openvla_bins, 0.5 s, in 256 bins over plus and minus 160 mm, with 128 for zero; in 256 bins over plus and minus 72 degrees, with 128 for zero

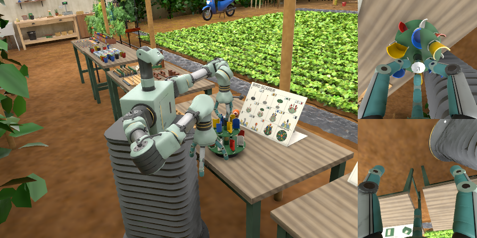R 109 167 1200, 10 90 42, 29 -43 86, 142, tips 0 -82 147, 71 41 147, -71 41 147. L 255 -16 1680, 9 90 42, 21 39 -90, 35, tips 0 26 147, 22 -13 147, -22 -13 146. Base. Camera 942, -9 -90 -42

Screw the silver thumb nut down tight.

128 128 128 128 128 128 255 128 128 128 128 128 128 128 128 128 127 129 126 119 36 85 62 128 128 128 128 128 128 128 128 128 128 128 128
